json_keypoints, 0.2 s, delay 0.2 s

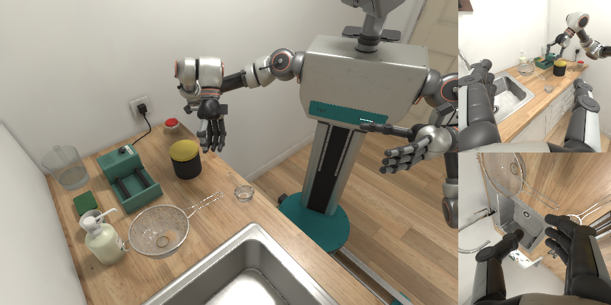R 500 -351 232, 56 22 -80, -82 0 -57, 34, tips 0 -27 145, 23 25 147, 0 25 147, -23 25 147. L 432 85 348, 39 -92 -7, -92 -38 -13, 126, tips 0 76 145, 23 -74 147, 0 -74 147, -23 -74 147. Base. Camera 996 -1 769, -63 -36 -68, -45 89 -5
{"right": {"points": [433.4, -377.0, 327.9, 522.2, -351.1, 246.9, 478.0, -351.2, 216.2], "thumb": [0.0, -26.9, 144.8], "index": [23.0, 24.6, 146.7], "middle": [0.0, 24.6, 146.7], "ring": [-23.0, 24.7, 146.8]}, "left": {"points": [385.5, 195.2, 356.0, 364.9, 57.4, 338.2, 499.0, 112.3, 357.1], "thumb": [0.0, 75.8, 144.9], "index": [23.0, -74.1, 146.5], "middle": [0.0, -74.1, 146.5], "ring": [-23.0, -74.1, 146.5]}, "base": [0.0, 0.0, 0.000]}

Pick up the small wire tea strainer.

{"right": {"points": [427.2, -364.5, 291.8, 502.1, -344.7, 196.3, 453.7, -333.6, 175.8], "thumb": [0.0, -26.9, 144.9], "ring": [-23.0, 24.9, 146.8]}, "left": {"points": [385.8, 195.3, 355.8, 365.2, 57.4, 338.0, 499.2, 112.4, 356.9]}, "base": [0.1, 0.2, 0.000]}
